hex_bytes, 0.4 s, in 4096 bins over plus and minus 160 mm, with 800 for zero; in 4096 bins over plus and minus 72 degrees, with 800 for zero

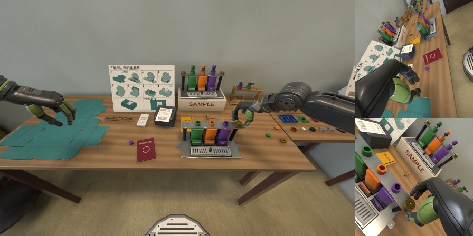R 287 384 388, 1 100 0, -33 1 95, 36, tips 14 21 124, 24 72 125, 6 72 125, -10 41 62, -22 39 57. L -398 293 295, 0 100 0, -88 1 -47, 14, tips 15 -32 124, 23 -61 126, 7 -61 125, -10 -40 66, -21 -39 59. Base. Head 0 43. Camera 530, 0 68 73, 100 0 0

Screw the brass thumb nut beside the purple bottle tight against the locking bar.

7F28098048077FC412A248008008008008008008008008008017FF81F7FE7FC81B800800800800800800DAF800800800800800800800800800800800800800800800800800800800800
